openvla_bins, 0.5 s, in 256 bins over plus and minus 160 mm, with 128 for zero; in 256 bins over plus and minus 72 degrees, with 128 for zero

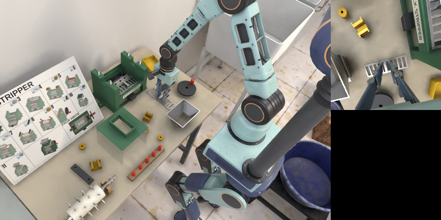R -17 -71 1255, -13 60 79, -75 -58 31, 25. Base. Camera 1749, 13 -59 -80

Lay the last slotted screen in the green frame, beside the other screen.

128 128 128 128 129 129 1 128 128 128
